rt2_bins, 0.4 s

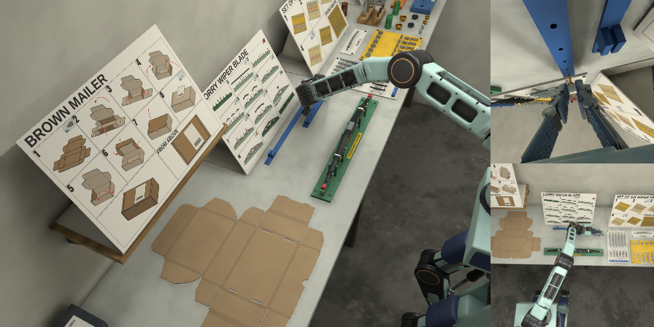R 658 -439 895, 7 -86 -51, 100 8 0, 15. Base. Camera 257 858 1926, 35 -58 -73, -89 -45 -7

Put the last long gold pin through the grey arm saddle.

0 128 128 127 128 128 128 255 128 128 128
